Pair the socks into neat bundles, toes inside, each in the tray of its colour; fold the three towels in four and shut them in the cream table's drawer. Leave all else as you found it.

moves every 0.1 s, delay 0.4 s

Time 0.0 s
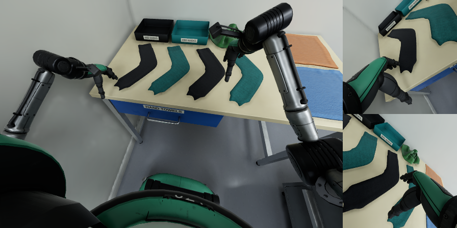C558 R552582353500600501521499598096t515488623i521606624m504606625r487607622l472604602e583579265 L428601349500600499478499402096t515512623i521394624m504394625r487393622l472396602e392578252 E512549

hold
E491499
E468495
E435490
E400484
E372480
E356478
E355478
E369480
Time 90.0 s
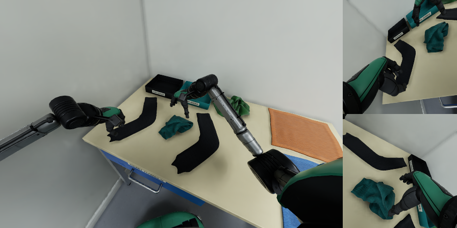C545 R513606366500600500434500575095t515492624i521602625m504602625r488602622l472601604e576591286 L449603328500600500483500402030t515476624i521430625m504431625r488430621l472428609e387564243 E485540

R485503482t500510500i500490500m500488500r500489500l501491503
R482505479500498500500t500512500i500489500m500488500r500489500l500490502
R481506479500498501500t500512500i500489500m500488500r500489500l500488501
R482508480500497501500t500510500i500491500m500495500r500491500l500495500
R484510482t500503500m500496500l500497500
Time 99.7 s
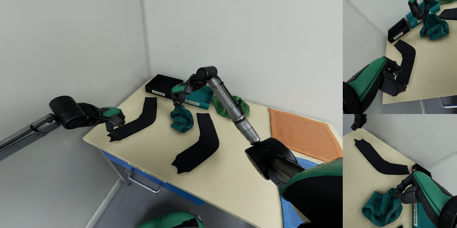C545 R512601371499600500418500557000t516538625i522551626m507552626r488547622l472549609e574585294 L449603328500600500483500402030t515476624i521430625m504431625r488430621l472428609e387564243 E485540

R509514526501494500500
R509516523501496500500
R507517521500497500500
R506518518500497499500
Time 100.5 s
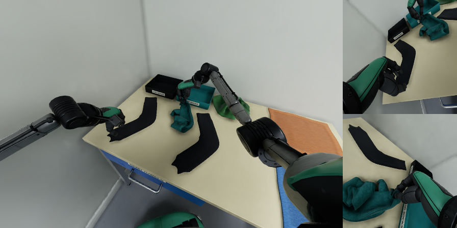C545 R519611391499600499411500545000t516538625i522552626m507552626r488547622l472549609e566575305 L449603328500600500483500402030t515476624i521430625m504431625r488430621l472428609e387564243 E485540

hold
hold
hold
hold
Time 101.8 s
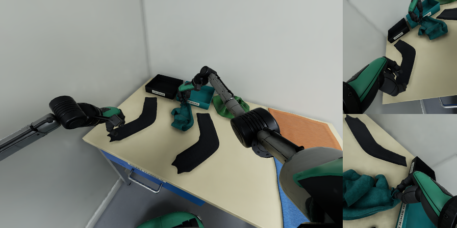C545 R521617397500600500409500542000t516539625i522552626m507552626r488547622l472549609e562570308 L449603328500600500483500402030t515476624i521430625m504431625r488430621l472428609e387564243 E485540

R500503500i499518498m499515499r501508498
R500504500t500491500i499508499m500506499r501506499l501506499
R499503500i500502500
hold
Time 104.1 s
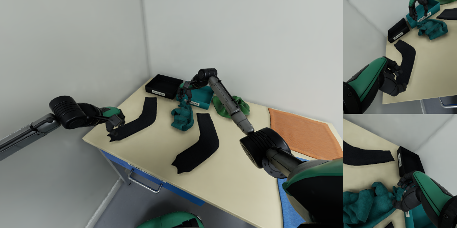C545 R521610391500600500442500581045t515517624i521577625m504577625r488577622l473579609e570581299 L449603328500600500483500402030t515476624i521430625m504431625r488430621l472428609e387564243 E485540

R497500489500519499500
R497499489500519499500
R497499489500520500500
R496499489500519500500
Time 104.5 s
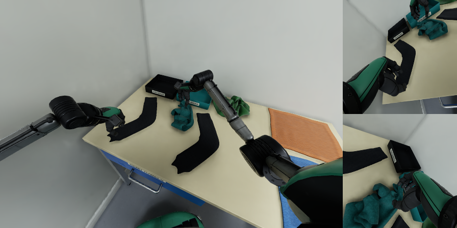C545 R520610387499600500466499594045t515517624i521577625m504577625r488577622l473579609e571585295 L449603328500600500483500402030t515476624i521430625m504431625r488430621l472428609e387564243 E485540

R496500488500519500500
R497500489499519499500
R497500490499520500500
R497502491498519500500
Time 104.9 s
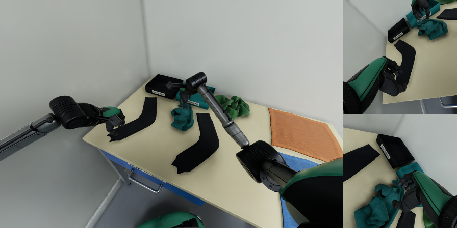C545 R519610383499600501493499600045t515517624i521577625m504577625r488577622l473579609e568589292 L449603328500600500483500402030t515476624i521430625m504431625r488430621l472428609e387564243 E485540

R497505491497519501500
R497508491496519501500
R497510491496519501500
R497511491497517500500
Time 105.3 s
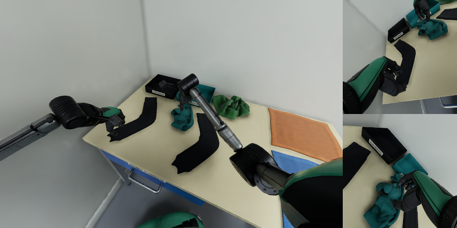C545 R518610379499600500520500598045t515517624i521577625m504577625r488577622l473579609e563591291 L449603328500600500483500402030t515476624i521430625m504431625r488430621l472428609e387564243 E485540

R497511492497515500500e492499500
R498509494498511501500e497497502
R500505497498508501500e501497503
R500503498499504500500e501499502
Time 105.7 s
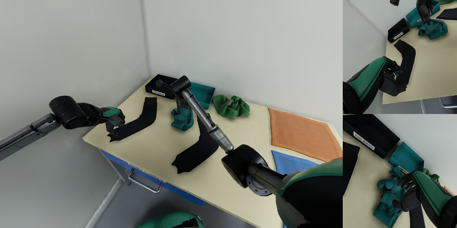C545 R517613375497600495544506589045t515517624i521577625m504577625r488577622l473579609e557592290 L449603328500600500483500402030t515476624i521430625m504431625r488430621l472428609e387564243 E485540

R500501499
hold
hold
hold
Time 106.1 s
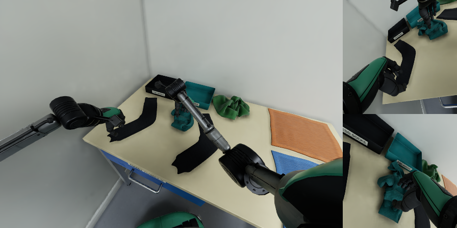C545 R516617373495600493557509582045t515517624i521577625m504577625r488577622l473579609e555592291 L449603328500600500483500402030t515476624i521430625m504431625r488430621l472428609e387564243 E485540

R500502500
R500504500
R501507500499500501500
R501509499
R502511499499500501500
R502512499499500501500
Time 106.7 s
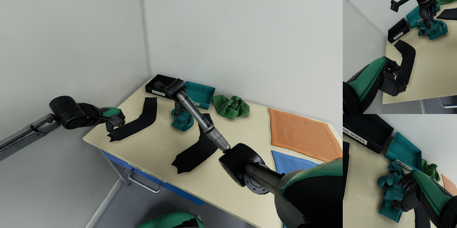C545 R516617373495600493557508582045t515517624i521577625m504577625r488577622l473579609e555591291 L449603328500600500483500402030t515476624i521430625m504431625r488430621l472428609e387564243 E485540

R502512500
R501510500499500501500
R501508500
R501505500499500500500
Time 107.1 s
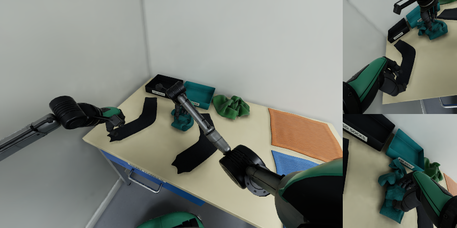C545 R516621372494599492557510581045t515517624i521577625m504577625r488577622l473579609e555592290 L449603328500600500483500402030t515476624i521430625m504431625r488430621l472428609e387564243 E485540

hold
R500501500
hold
hold
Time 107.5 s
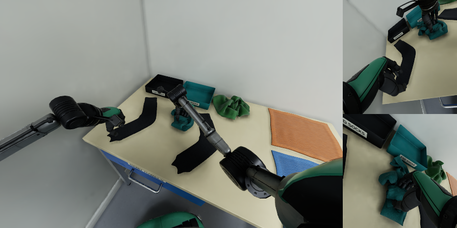C545 R517625372493599490557512581045t515517624i521577625m504577625r488577622l473579609e556593289 L449603328500600500483500402030t515476624i521430625m504431625r488430621l472428609e387564243 E485540

hold
Rt500505500i500495500m500496500r500495500l500495500
hold
Rt500505500i500495500m500496500r500495500
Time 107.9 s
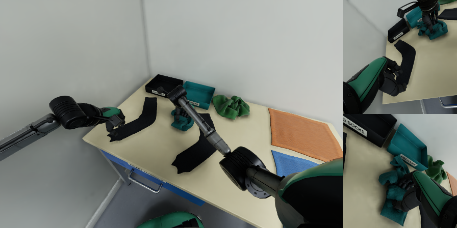C545 R517626372493599490557512581045t515517624i521577625m504577625r488577622l473579609e556593289 L449603328500600500483500402030t515476624i521430625m504431625r488430621l472428609e387564243 E485540

R500499500t500504500i500495500m500496500r500495500l500495500
Rt500504500i500495500m500496500r500495500l500495500
Rt500504500i500495500m500496500r500495500l500495500
Rt500504500i500495500m500496500r500495500l500495500
Rt500504500i500495500m500496500r500495500l500495500
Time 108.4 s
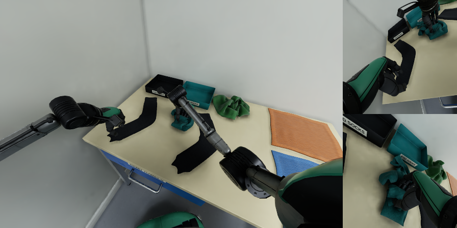C545 R517626372493599490557512581036t515521624i521571625m504573625r488572622l473574609e556593289 L449603328500600500483500402030t515476624i521430625m504431625r488430621l472428609e387564243 E485540

Rt500504500i500495500m500496500r500495500l500495500
Rt500505500i500495500m500496500r500494500l500495500
Rt500505500i500495500m500496500r500494500l500495500
Rt500505500i500495500m500496500r500494500l500495500
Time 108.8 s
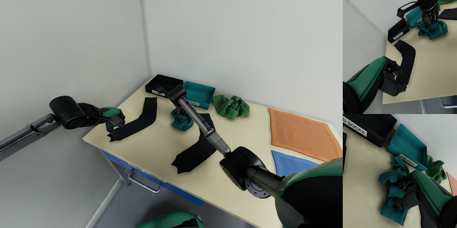C545 R517626372493599490557512581026t515526624i521565625m504568625r488566622l473568609e556593289 L449603328500600500483500402030t515476624i521430625m504431625r488430621l472428609e387564243 E485540

Rt500505500i500494500m500496500r500494500l500495500
Rt500505500i500494500m500496500r500494500l500495500
Rt499505500i500494500m500496500r500494500l500495500
Rt499506499i500493499m500496500r500494500l500495500
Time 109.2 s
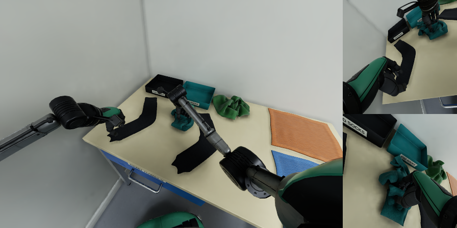C545 R517626372493599490557512581015t515531625i521559626m504563625r488559622l473562609e556593289 L449603328500600500483500402030t515476624i521430625m504431625r488430621l472428609e387564243 E485540

Rt500506499i500493498m500495500r500494499l500495500
Rt500507499i500493498m500495500l500494500
Rt500503499m500495500
Ri499498499m500494499r500499500
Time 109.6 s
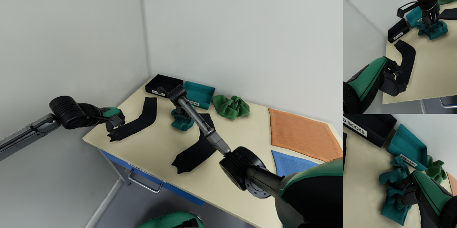C545 R517626372493599490557512581006t515535625i521554626m504558625r488552622l473556609e556593289 L449603328500600500483500402030t515476624i521430625m504431625r488430621l472428609e387564243 E485540

Rt500503499m500494499
Rm500494499
Rt501511497i499495498m500498498
Rt503527490i498486495m500494496
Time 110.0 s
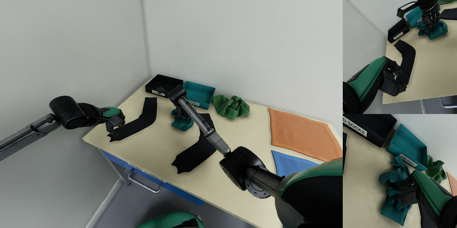C545 R517626372493599490557512581003t515534625i522551626m504554626r487547621l472549610e556593289 L449603328500600500483500402030t515476624i521430625m504431625r488430621l472428609e387564243 E485540

Rt505540480i498478490m501490494
Rt506543476i498475488m501487493
Ri499474487
Rt506542476
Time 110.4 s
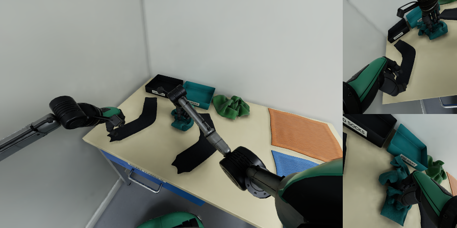C545 R517626372493599490557512581002t515535625i521552626m504552626r487547622l473549609e556593289 L449603328500600500483500402030t515476624i521430625m504431625r488430621l472428609e387564243 E485540

hold
hold
hold
hold
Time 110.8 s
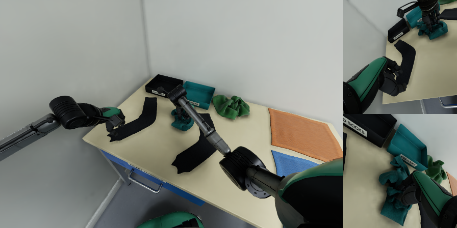C545 R517626372493599490557512581000t516538624i521552626m501550625r487547622l473549609e556593289 L449603328500600500483500402030t515476624i521430625m504431625r488430621l472428609e387564243 E485540

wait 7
R500499499
hold
hold
hold
hold
R500497500501500500500
R499494499502499499500
R498489498503499498500
R497486497504499497500
R497482496504499497500
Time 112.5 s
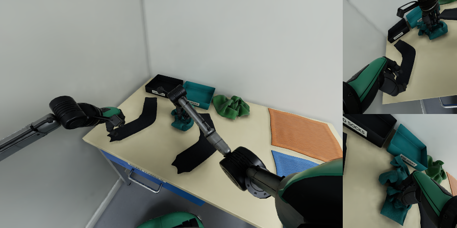C545 R517625372493599490557512581000t516538624i521552626m502550625r487547622l473549609e556593289 L449603328500600500483500402030t515476624i521430625m504431625r488430621l472428609e387564243 E485540

R497481495505498497500
R497480495506497496500
R497480495506497496500
R498479496505497496500
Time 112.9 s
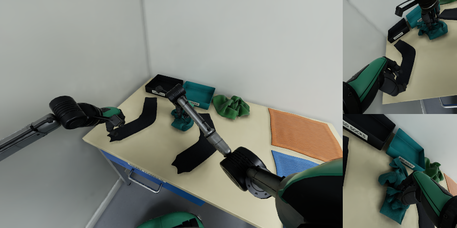C545 R516622372496600494557507582000t516538624i521552626m502550625r487547622l473549609e556593289 L449603328500600500483500402030t515476624i521430625m504431625r488430621l472428609e387564243 E485540

R498479496505497497500
R498479496506497497500
R498480496506496497500
R498482496505497497500e506496504
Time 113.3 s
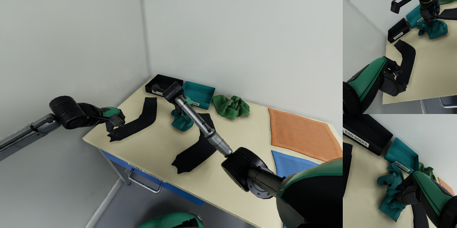C545 R515614370501600502554498584000t516538624i521553626m502550625r487547622l473549609e557593288 L449603328500600500483500402030t515476624i521430625m504431625r488430621l472428609e387564243 E485540

R499484497504497497500
R499487498504498498500
R499490499
R500495500501499499500
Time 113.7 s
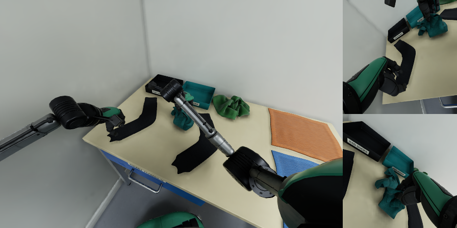C545 R515606369505599510550489586000t516538624i521553626m502550625r487547622l473549609e559593289 L449603328500600500483500402030t515476624i521430625m504431625r488430621l472428609e387564243 E485540

R500498500
hold
hold
hold
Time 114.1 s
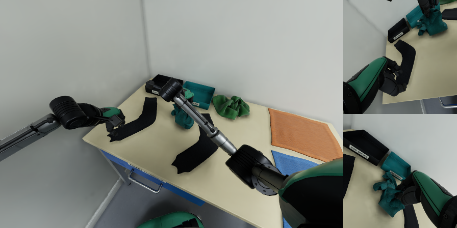C545 R514600368508599515547483587000t516538624i521553626m502550625r487547622l473549609e560592290 L449603328500600500483500402030t515476624i521430625m504431625r488430621l472428609e387564243 E485540

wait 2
R500495500501500500500
R500489501503499499500
R500480502505498498500
R500474503506498497500
R500469505507497497500
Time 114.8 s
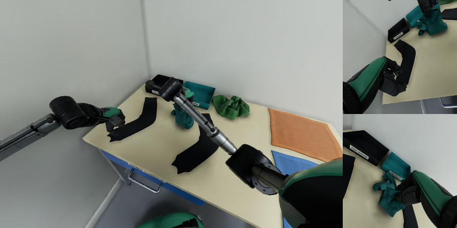C545 R514600368508598515546483587000t516538624i521553626m502550625r487547622l473549609e560592290 L449603328500600500483500402030t515476624i521430625m504431625r488430621l472428609e387564243 E485540

R500465506508496496500
R500464507508496496500
R500463508508497496500
R500464508508497496500
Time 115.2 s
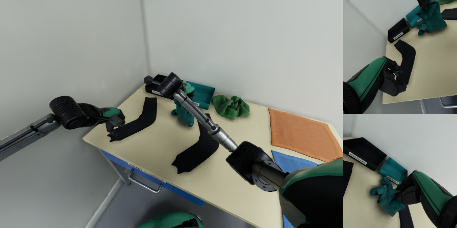C545 R514592369511597522544475587000t516539624i521553626m502550625r487547622l473549609e561590292 L449603328500600500483500402030t515476624i521430625m504431625r488430621l472428609e387564243 E485540

R500465509509496496500e504486512
R500465510509497496500
R501465511509498497500
R500465511509499497500
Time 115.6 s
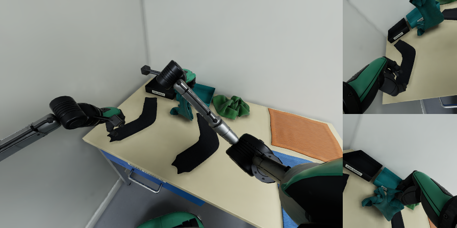C545 R515577373515593533538464585000t516539624i521553626m502550625r487547622l473549609e561586296 L449603328500600500483500402030t515476624i521430625m504431625r488430621l472428609e387564243 E485540

R500466512509499497500
R499467514509499496500
R499467515510499496500
R499467516510499497500
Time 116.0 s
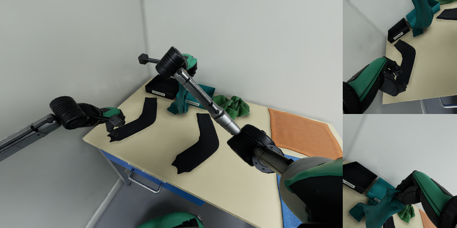C545 R515563377518588545532452581000t516539624i521553626m502550625r487547622l473549609e561581301 L449603328500600500483500402030t515476624i521430625m504431625r488430621l472428609e387564243 E485540

R499467516509499497500e500484510
R499470515508499497500e500484510
R499474514508499497500
R500481511506499498500
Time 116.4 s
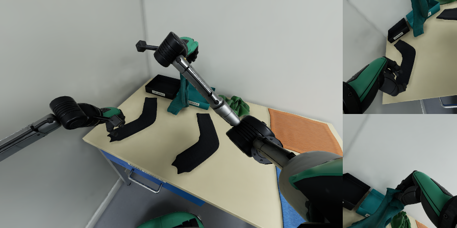C545 R515550383522580556529440575000t516539624i521553626m502550625r487547622l473549609e560575305 L449603328500600500483500402030t515476624i521430625m504431625r488430621l472428609e387564243 E485540

R500486508504499499500
R500493504
hold
R500500500501500500500
